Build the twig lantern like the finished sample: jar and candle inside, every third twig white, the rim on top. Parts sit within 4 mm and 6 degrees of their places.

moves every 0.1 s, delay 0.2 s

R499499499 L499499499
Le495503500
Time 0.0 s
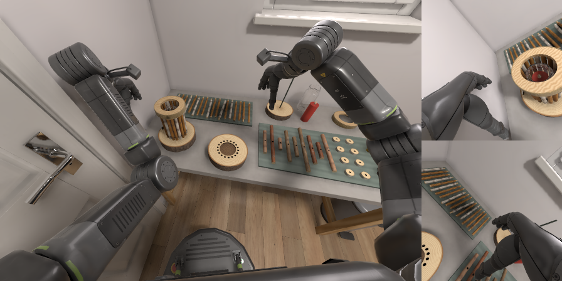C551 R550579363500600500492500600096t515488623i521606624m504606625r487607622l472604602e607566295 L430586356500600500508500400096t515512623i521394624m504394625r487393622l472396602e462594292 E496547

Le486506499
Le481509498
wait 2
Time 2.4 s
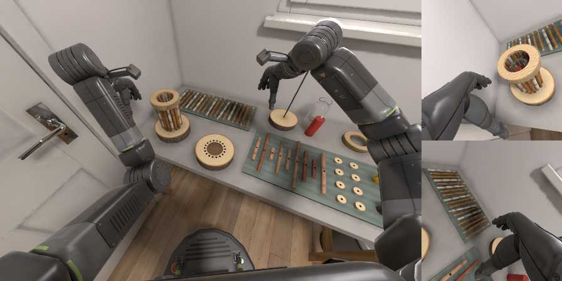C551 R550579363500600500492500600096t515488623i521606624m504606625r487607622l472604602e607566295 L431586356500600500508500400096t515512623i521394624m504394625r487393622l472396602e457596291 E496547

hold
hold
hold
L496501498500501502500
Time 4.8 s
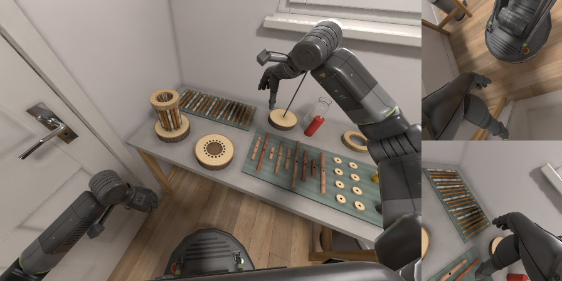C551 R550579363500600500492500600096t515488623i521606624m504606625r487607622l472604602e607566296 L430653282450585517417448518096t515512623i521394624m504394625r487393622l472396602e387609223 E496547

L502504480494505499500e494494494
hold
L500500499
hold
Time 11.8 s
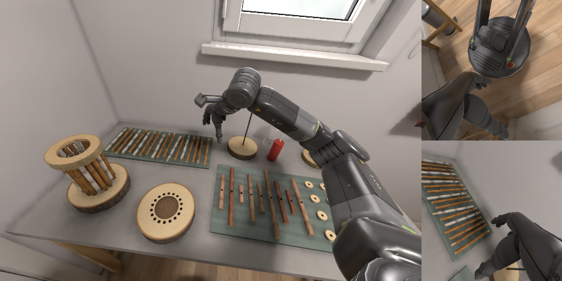C540 R506581357497600498459501591096t515488623i524605624m506606625r490540568l479539560e588564318 L425657232452588496412452502096t515512623i521394624m504394625r487393622l472396602e384595175 E476532

R490500487492503511500e506497497
R488500485490504513500e506498497
R486499482487505515500e508497496
R485499479484506517500e508498496
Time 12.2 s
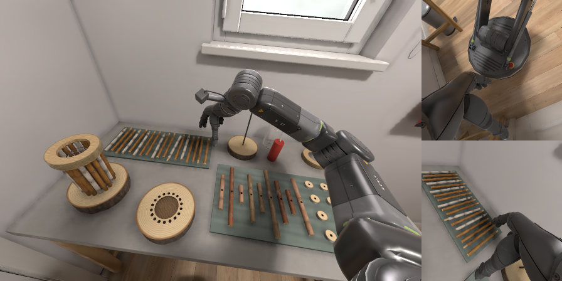C540 R501582352483598488463505593096t515488623i524605624m506606625r490540566l478539560e590563317 L425657232452588496412452502096t515512623i521394624m504394625r487393622l472396602e384595175 E476532

R484496477481508518500e510497495
R483494475478510519500e510497495
R483490473475511521500e510496494
R483488472472512521500e512497493
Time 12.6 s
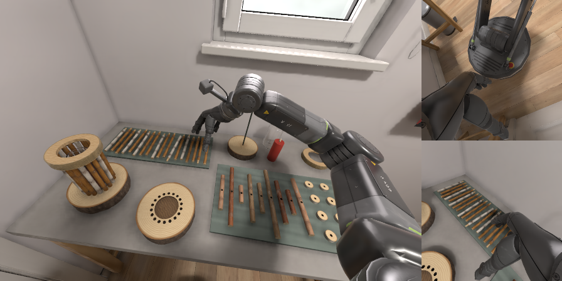C540 R494580342458585468470521593096t515488623i524605624m506606625r490540566l478539560e594562315 L425657232452588496412452502096t515512623i521394624m504394625r487393622l472396602e384595175 E476532

R484483472468514522500e513496492
R486479474464516522500e514496491
R488475477460518522500e515496490
R490472481455519522500e514496490
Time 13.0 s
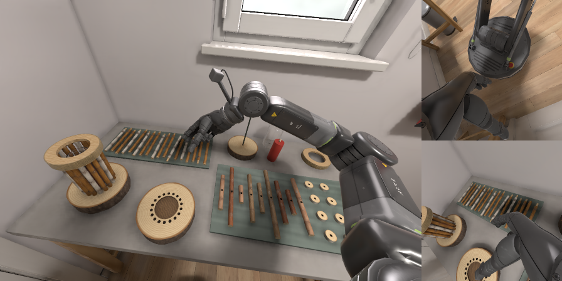C540 R486573331429549449476551583096t515488623i524605624m506606625r490540566l478539560e599560312 L425657232452588496412452502096t515512623i521394624m504394625r487393622l472396602e384595175 E476532

R493470486451520521500e515497489
R497469493448521520500e516497488
R501468499444522519500e516496487
R505470507441522519500e517496486
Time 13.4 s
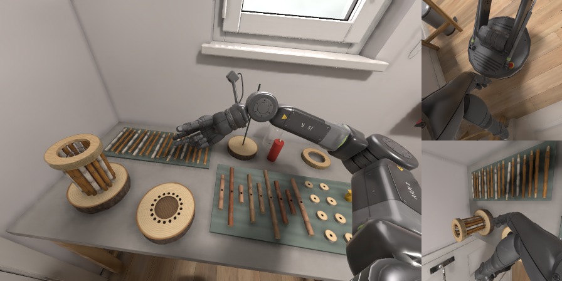C540 R482559325409492459474587542096t515488623i524605624m506606625r490540566l478539560e604559308 L425657232452588496412452502096t515512623i521394624m504394625r487393622l472396602e384595175 E476532

R509474514438522519500e515496486
R513480521435522519500e514497486
R518486527433523519500e514497485
R522494530431523520500e515497484
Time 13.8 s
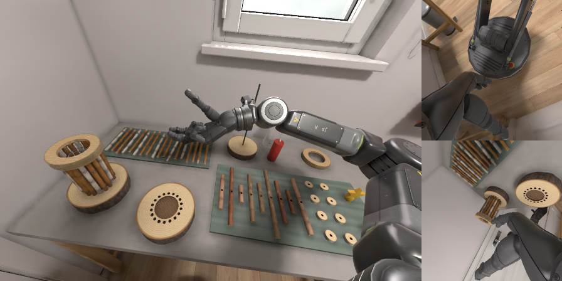C540 R485547333412455514453585475096t515488623i524605624m506606625r490540566l478539560e611557302 L425657232452588496412452502096t515512623i521394624m504394625r487393622l472396602e384595175 E476532

R526503532430522521500e516497483
R530512532429523523500
R534521530429524524500
R536528526431525526500
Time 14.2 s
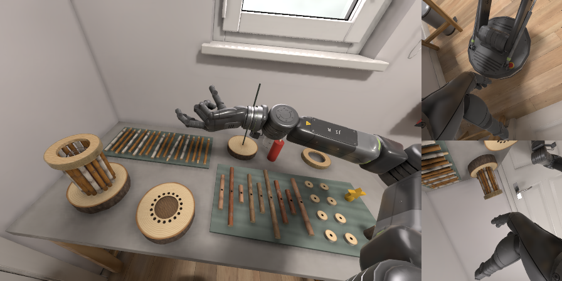C540 R497549348438480576422519441096t515488623i524605624m506606625r490540566l478539560e617555296 L425657232452588496412452502096t515512623i521394624m504394625r487393622l472396602e384595175 E476532

R540529526434529528500
R543514531447532526500e508496489
R544489536466534520500e503492496
R545472537479534514500e499490502
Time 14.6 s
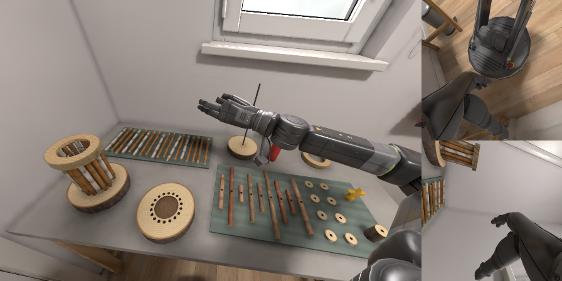C540 R513561360468539586413451489096t515488623i524605624m506606625r490540566l478539560e621555289 L425657232452588496412452502096t515512623i521394624m504394625r487393622l472396602e384595175 E476532

R544471529483532510500e498491504
R543473520484529509500e498491504
R542478510483527508500e498491503
R540481502482524507500e499489501 Le501500500
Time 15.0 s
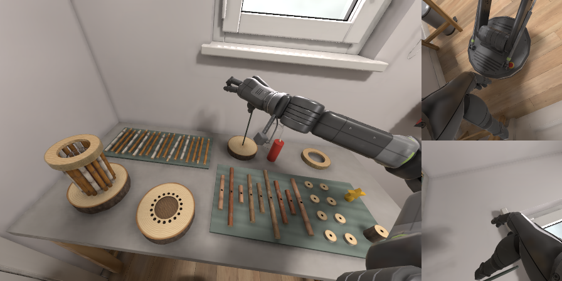C540 R532552372497560580430442540096t515488623i524605624m506606625r490540566l478539560e621552290 L425657232452588496412452502096t515512623i521394624m504394625r487393622l472396602e384596175 E476532

R538484495482522506500e498489501
R536484491482520504500e498489502 Le500501500
R535478490484518502500e495487503
R534471490485515501500e495485504
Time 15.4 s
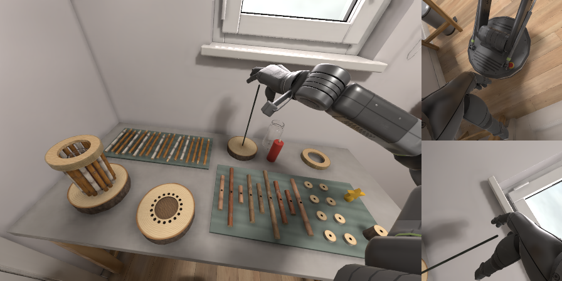C540 R549547371513578561453451573096t515488623i524605624m506606625r490540566l478539560e620548290 L425658232452588496412452502096t515512623i521394624m504394625r487393622l472396602e384596175 E476532

R531468488486512501500e494483504
R528469484486509500500e495483503
R524471480487507500500e495483502
R521472477488505501500e495483501
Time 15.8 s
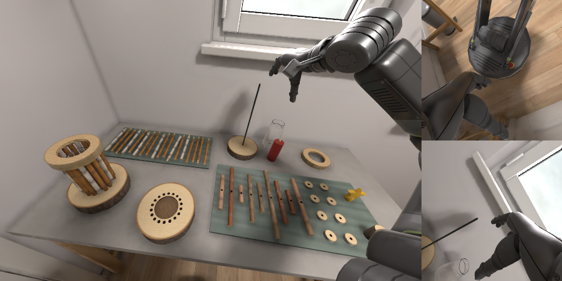C540 R562536365520589541467467588096t515488623i524605624m506606625r490540566l478539560e619542291 L425657232452588496412452502096t515512623i521394624m504394625r487393622l472396602e384596175 E476532

R517476476488504502500e497487500
R515479475487503504500e497487499
R511485478486503507500e497487499
R507490483486505510500
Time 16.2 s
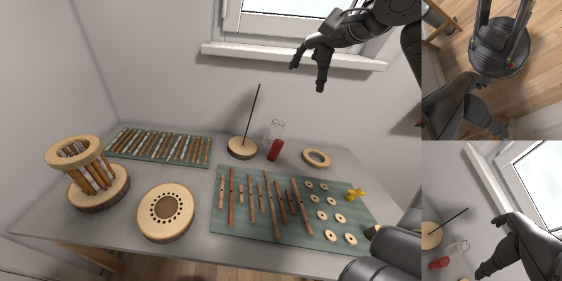C540 R570526354519595524473481595096t515488623i524605624m506606625r490540566l478539560e617536291 L425657232452588496412452502096t515512623i521394624m504394625r487393622l472396602e384596175 E476532

R504495488488505511500
R501498491490505510500
R500499493492504509500
R500498495494503506500
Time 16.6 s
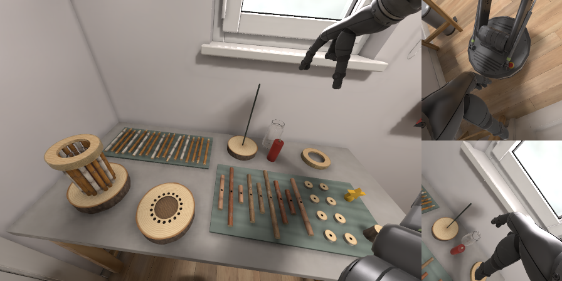C540 R571524348506600506481495598096t515488623i524605624m506606625r490540566l478539560e617534291 L425657232452588496412452502096t515512623i521394624m504394625r487393622l472396602e384596175 E476532

R500498497496502504500
hold
hold
hold
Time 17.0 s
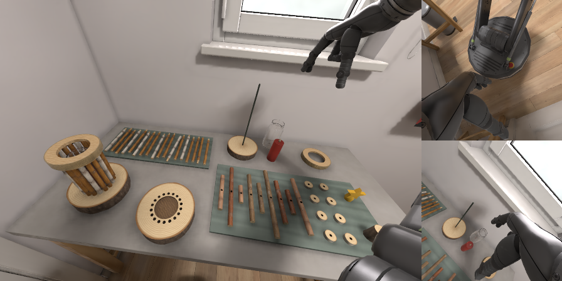C540 R571524346500600500484500599096t515488623i524605624m506606625r490540566l478539560e617533291 L425657232452588496412452502096t515512623i521394624m504394625r487393622l472396602e384596175 E476532

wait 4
R500510508t500504501i500493501m500496500
R502521518t500509501i500492501m500491500
R505534528t500511501i500493501m500488500
R506539532t500506500i500495500m500495500
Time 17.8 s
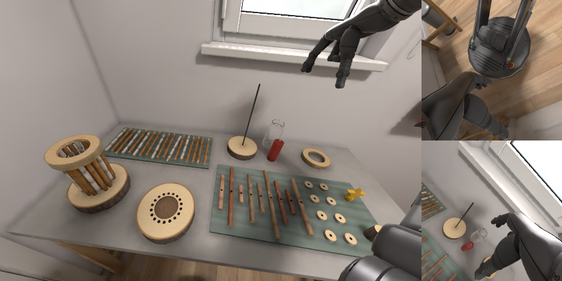C540 R571526348500600500484500599096t515490624i524601625m506604625r490540566l478539560e617535291 L425657232452588496412452502096t515512623i521394624m504394625r487393622l472396602e384596175 E476532

R507542534t500504500i500496500m500495500
R506543535t500506501i500496500r500500499l500500499
R506542535t500502500i500499500m500498500l501500500
R506542534m500499500
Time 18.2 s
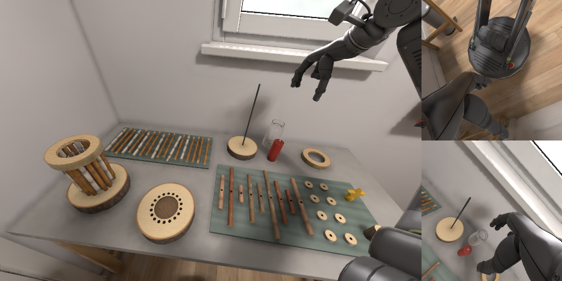C540 R574542361500600500484500599081t515499624i524594626m506595625r490540566l478539560e619542291 L425657232452588496412452502096t515512623i521394624m504394625r487393622l472396602e384596175 E476532

R506541534
R506542534e497503503
R505541533
R505538528501501500500
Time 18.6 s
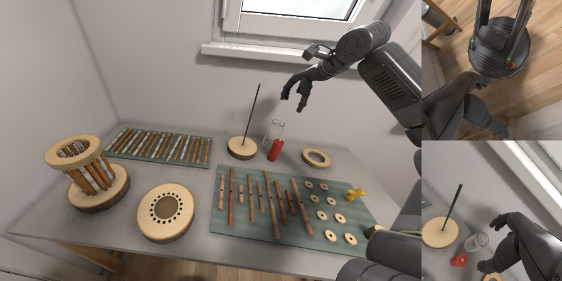C540 R576557373500600499484501599078t515501624i524594626m506594625r490540566l479539559e619544291 L425657232452588496412452502096t515512623i521394624m504394625r487393622l472396602e384596175 E476532

R503534519
R501526509
R500514502
hold
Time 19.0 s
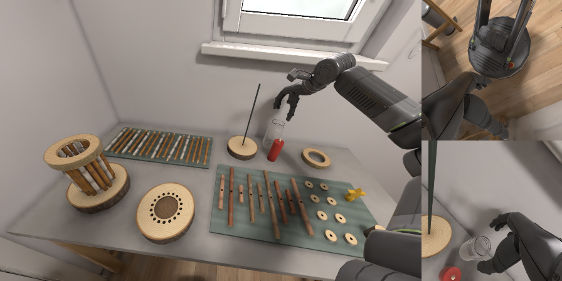C540 R578575385500600499485501599078t515500624i524594626m506594625r490540566l479539559e617546294 L425657232452588496412452502096t515512623i521394624m504394625r487393622l472396602e384596175 E476532

hold
hold
R499499500
R499500500
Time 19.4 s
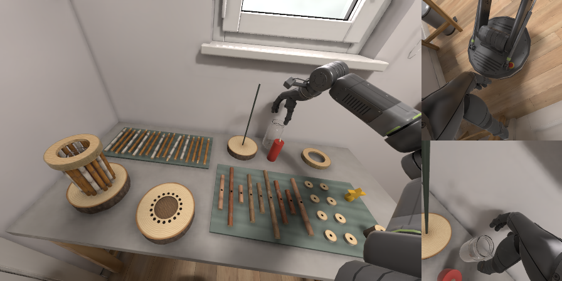C540 R579577385500600500485500599078t515500624i524594626m506594625r490540566l479539559e617546293 L425657232452588496412452502096t515512623i521394624m504394625r487393622l472396602e384596175 E476532

R501504502
R504509503
R504515503
R503517502
R501516500
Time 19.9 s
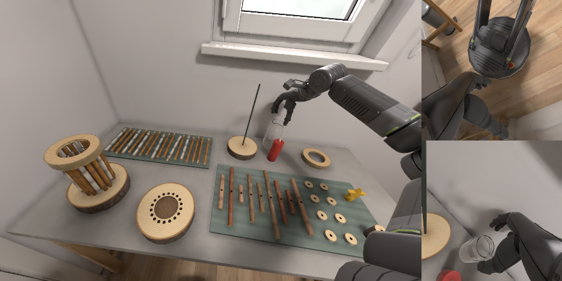C540 R580580386500600500485500599078t515500624i524594626m506594625r490540566l479539559e618547293 L425657232452588496412452502096t515512623i521394624m504394625r487393622l472396602e384596175 E476532

R500514499
R500511499
R499508500
R499504499
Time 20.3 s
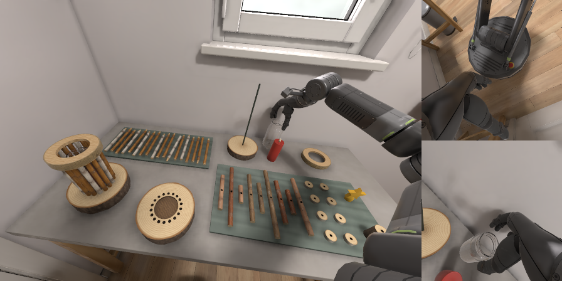C540 R580587387500600500485500599078t515500624i524594626m506594625r490540566l479539559e618548293 L425657232452588496412452502096t515512623i521394624m504394625r487393622l472396602e384596175 E476532

hold
hold
Rt500504500i500498500m500497500
Rt500506500i500496500m500495500
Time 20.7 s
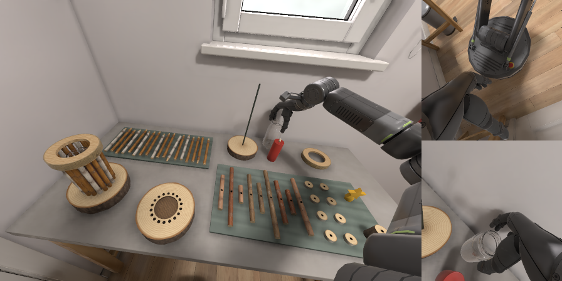C540 R580589387500600500485500599078t515500624i524594626m506594625r490540566l479539559e618549293 L425657232452588496412452502096t515512623i521394624m504394625r487393622l472396602e384596175 E476532

Ri500496500
Rt500506500i500496500m501495500
Rt500505500i500496500m501495500
Rt500505500i500496500m500495500
Rt500505500i500496500m500495500
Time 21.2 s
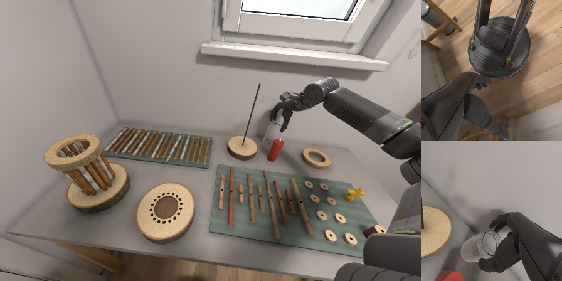C540 R580589387500600500485500599068t515506624i524589626m506589625r490540566l479539559e618549293 L425657232452588496412452502096t515512623i521394624m504394625r487393622l472396602e384596175 E476532

Rt500505500i500495500m500495500
Ri500495500m500495500
Rt500504500i500495500m500495500
Rt500499500i500495500m500495500
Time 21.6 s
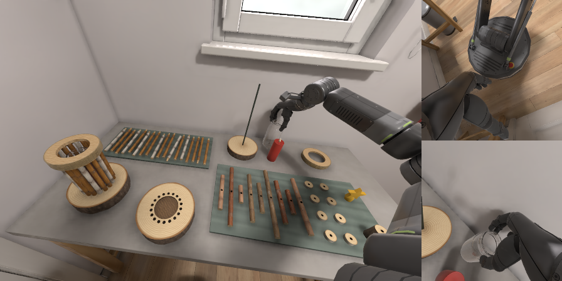C540 R580589387500600500485500599055t515513624i524583625m506582625r490540566l479539559e618549293 L425657232452588496412452502096t515512623i521394624m504394625r487393622l472396602e384596175 E476532

Ri500495500m500500499
Ri500495500
Ri500495500m500501500
Rt500504500i500499500m500498500
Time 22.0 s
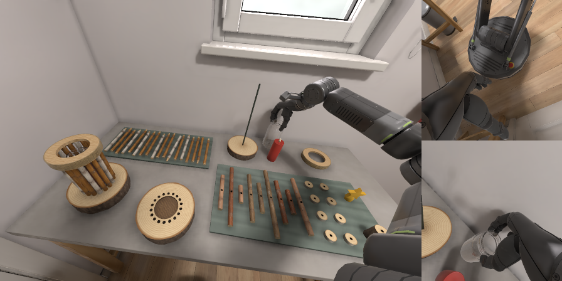C540 R580589387500600500485500599052t516512624i524578626m506579625r490540566l479539559e618549293 L425657232452588496412452502096t515512623i521394624m504394625r487393622l472396602e384596175 E476532

Rt500511499i499496499m500495499r500501498l500500498
Rt501518498i499494499m500492499r500500497
Rt501518498i499491499m500492499l500500497
Rt501518497i499490498m500491498r500500497
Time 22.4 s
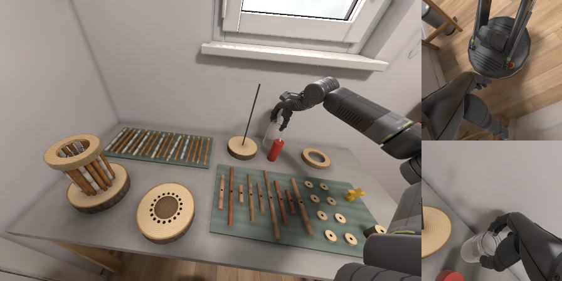C540 R580589387500600500485500599049t515513624i524577625m506578625r490540565l479539559e618549293 L425657232452588496412452502096t515512623i521394624m504394625r487393622l472396602e384596175 E476532

Ri499489498m500490498r500500497l501501498
Rl501501498
Rr500500497l501501498
hold
Rr500501497l500500498
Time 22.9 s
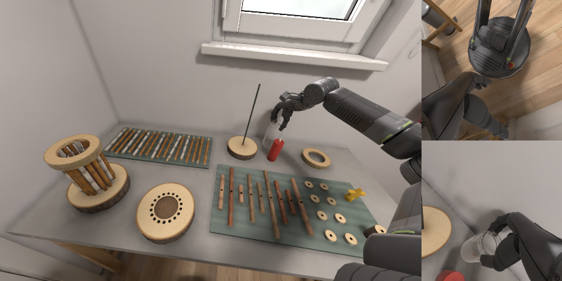C540 R580589387500600500485500599048t515514624i524576625m507577625r490540560l479540554e618549293 L425657232452588496412452502096t515512623i521394624m504394625r487393622l472396602e384596175 E476532

hold
Rr500501498l500500498
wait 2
R500496499r499501499l500501499
R500494499
R499490500
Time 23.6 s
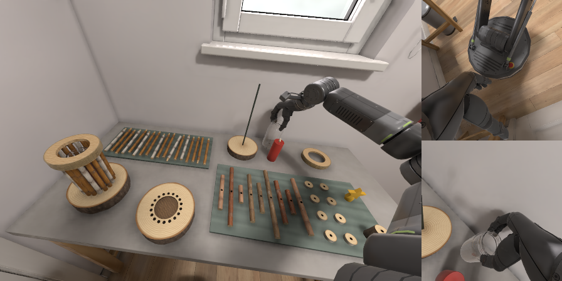C540 R580589387500600500485500599048t516514624i524576625m507577625r490541557l479541552e618549293 L425657232452588496412452502096t515512623i521394624m504394625r487393622l472396602e384596175 E476532

R499487500i499491499r500501499
R499483499
R499481499
R499483499
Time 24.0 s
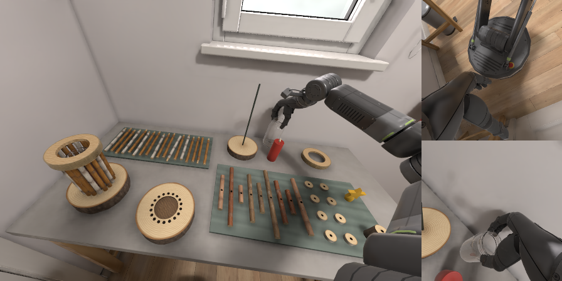C540 R580584387500600500485500599048t516514624i524576625m507577625r490542556l478542551e618548293 L425657232452588496412452502096t515512623i521394624m504394625r487393622l472396602e384596175 E476532

R499487499
hold
hold
hold
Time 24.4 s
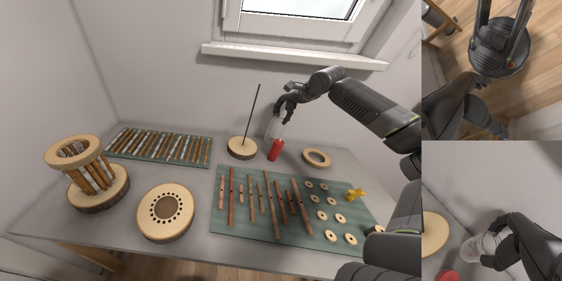C540 R580580387500600500485500599048t516514624i524576626m507577625r490542556l478542551e617547293 L425657232452588496412452502096t515512623i521394624m504394625r487393622l472396602e384596175 E476532

R489491492500494500500
R478484483500489500500
R468479474500486500500
R463481469500486499500e502497495
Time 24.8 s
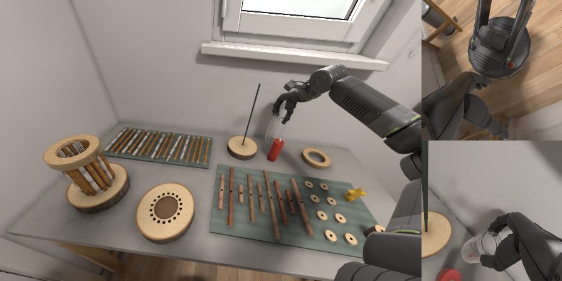C540 R576577384500600500478500598048t516514624i524576626m507578625r490542556l478542551e618547293 L425657232452588496412452502096t515512623i521394624m504394625r487393622l472396602e384596175 E476532

R457485465500486500500e501496496
R454490463500486500500e501496497
R452495462499486500500
R452497462500486500500
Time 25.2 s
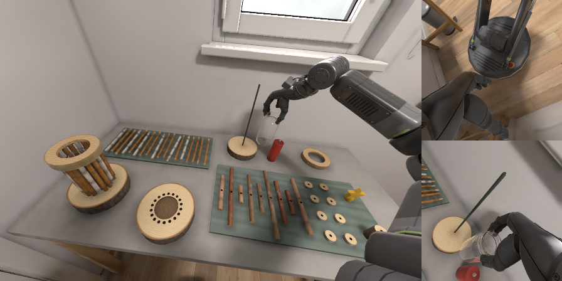C540 R560572371500600501460500591048t516514624i524576626m507578625r490542556l478542551e619546292 L425657232452588496412452502096t515512623i521394624m504394625r487393622l472396602e384596175 E476532

R451498461500486500500
R452498461500486500500
R452499462499487500500
R452499462499487501500e489489511
